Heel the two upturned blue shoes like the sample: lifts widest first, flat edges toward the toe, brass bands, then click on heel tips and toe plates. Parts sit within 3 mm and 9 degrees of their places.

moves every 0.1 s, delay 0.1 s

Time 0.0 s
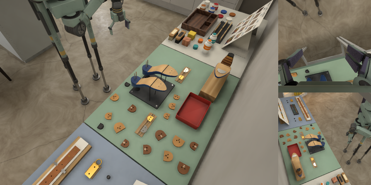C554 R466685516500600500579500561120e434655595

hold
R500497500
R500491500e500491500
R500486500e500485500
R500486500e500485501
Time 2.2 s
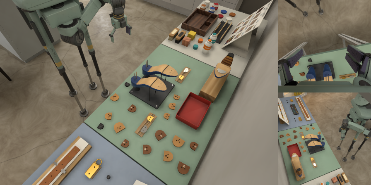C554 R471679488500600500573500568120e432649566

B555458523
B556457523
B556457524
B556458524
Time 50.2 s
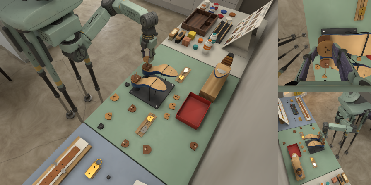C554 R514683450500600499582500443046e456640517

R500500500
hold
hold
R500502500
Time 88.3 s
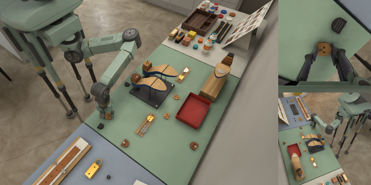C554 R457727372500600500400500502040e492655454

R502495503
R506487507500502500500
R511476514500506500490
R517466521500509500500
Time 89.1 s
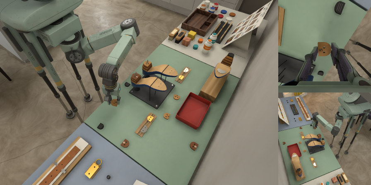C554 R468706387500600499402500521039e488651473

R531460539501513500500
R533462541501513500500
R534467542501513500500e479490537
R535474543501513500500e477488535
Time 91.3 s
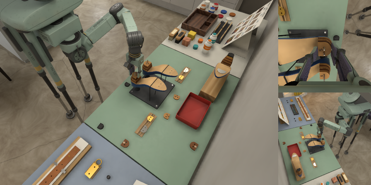C554 R497692424500600500418500557039e469648509

R501502500
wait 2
R501501500500500500510
R501501500500500500509
hold
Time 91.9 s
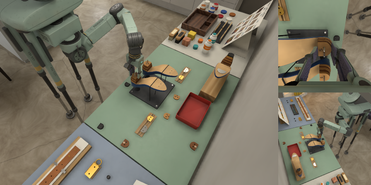C554 R497694424500600500418500557040e469648509

hold
R500497499
R500492499
R499483495500503500500
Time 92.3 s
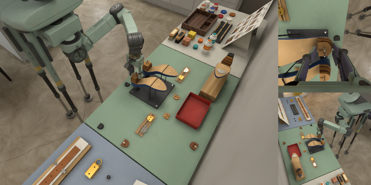C554 R497693424500600500418500557049e469648509

R498474488500507500500
R496470475500513500505
R494471461500519500500
R492480452501522500500
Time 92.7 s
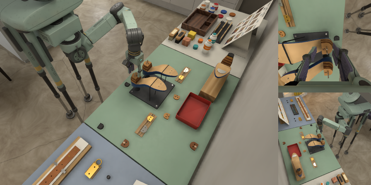C554 R496684419500600499424501565050e472644503

R491491444500525500500
R491503441500526500500
R491514441500526500500
R491522442499526500500
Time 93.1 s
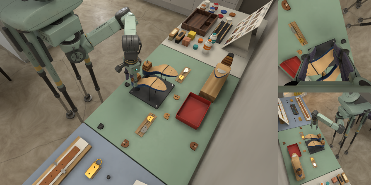C554 R493680393500600501456499590054e484642476

R492528446499525500500
R492532447499526500500
R492535449499525500500
R492536451499525500500
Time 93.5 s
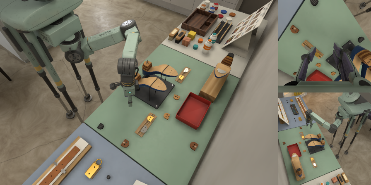C554 R490690372499600501487499599054e489647460

R493538451499525499500
R493539450499526499500
R493538451499526500500
R493533455499523500500
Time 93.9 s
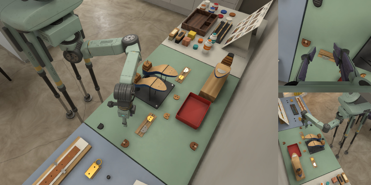C554 R487705351500600501525499597054e491656440

R493528459499521500500
R495520468499515499500
R498513479499510499500
R500506489499505499500
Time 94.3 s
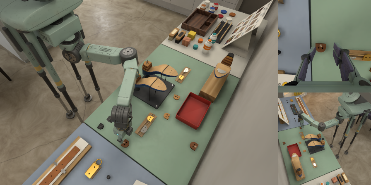C554 R484717333500600501553499584054e488664422

R500503496499502500500
hold
hold
hold
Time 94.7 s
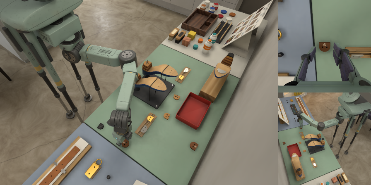C554 R484718331500600501556500583054e488664421

hold
R500504500
R500509500
R500515501
R500518501
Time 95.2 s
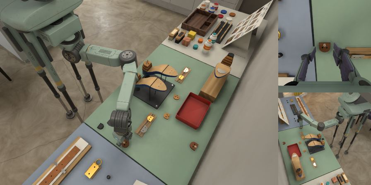C554 R484720331500600500556500583054e488665421

R500515500
R500510500500500500479
R500506500
R500503500
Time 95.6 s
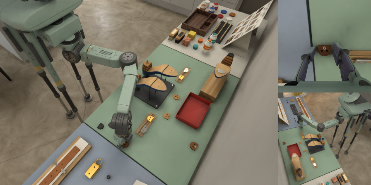C554 R484726331500600500556500583052e488668421

hold
hold
R500496504500497500500
R501492509500491500500
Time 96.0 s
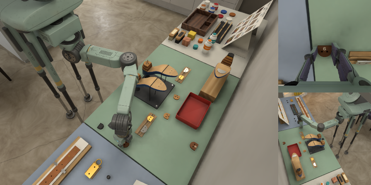C554 R484727331500600500556500583041e488669421

R504485519500481500500
R506480529500472500500
R507475538500462500500
R507472543500456500500
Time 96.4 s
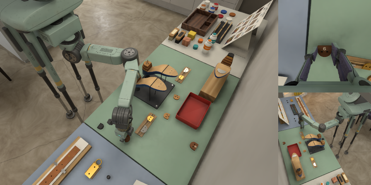C554 R485722339500600500533500594041e490665429

R508471544501454501500
R508470544501454501500
R508470544501454500500
R508470544501454500500
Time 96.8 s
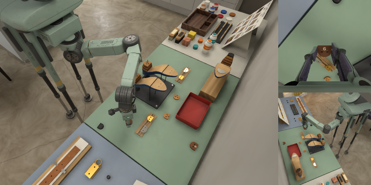C554 R488709357500600499468500595041e492656448

R508471544500454501500
R508472544500454501500
R508473545501454501500
R509473546501453500500
